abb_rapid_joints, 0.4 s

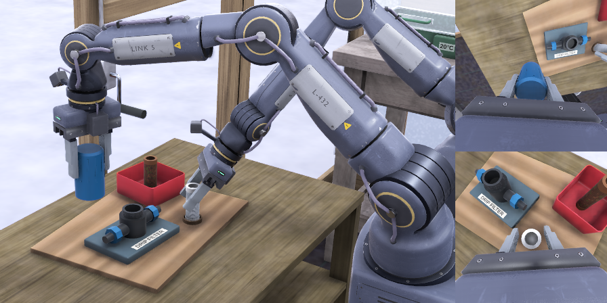R joints -20 62 -2 90 122 -3 32, 586 52 68, 45 37 -81, 64 -77 0, 53. L joints -8 50 -39 50 10 80 141, 609 347 250, 0 0 -100, -34 -94 0, 53. Torso joints 539. Base. Camera -222 1300 837, 45 -79 -40, -86 -51 4
T_ROB_R: MoveAbsJ [-19.7,61.6,-2.3,90.1,121.5,-3.0,32.5], vmax, fine, tool0;
T_ROB_R: g_MoveTo 53.3;
T_ROB_L: MoveAbsJ [-7.6,49.7,-38.9,50.4,9.9,80.2,141.0], vmax, fine, tool0;
T_ROB_L: g_MoveTo 53.0;
Set_torso [538.6];
Set_base [0.0,0.0,0.0];

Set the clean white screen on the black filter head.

T_ROB_R: MoveAbsJ [-19.7,61.5,-2.2,90.1,121.5,-3.0,32.4], vmax, fine, tool0;
T_ROB_R: g_MoveTo 28.9;
T_ROB_L: g_MoveTo 47.2;
Set_base [-0.1,-0.1,0.0];
